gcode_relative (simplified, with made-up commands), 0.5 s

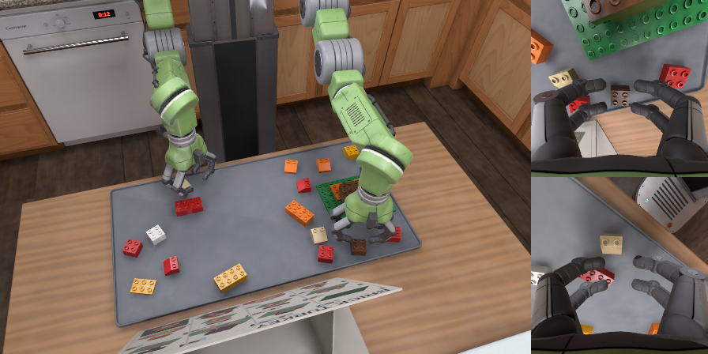R 391 -181 42, 0 1 -100, -63 77 0, 34, tips 18 -25 130, 18 25 131, -18 25 131, -18 -25 130. L 613 167 36, -1 0 -100, 25 97 0, 34, tips 18 25 130, 18 -25 131, -18 -25 131, -18 25 131. Base. Camera 1042 -136 806, -63 13 -76, 20 98 0

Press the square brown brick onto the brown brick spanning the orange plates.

T1 G91 G1 X-6.2 Y-15.9 Z-1.4 A0.0 B0.0 C-2.0 S33.7
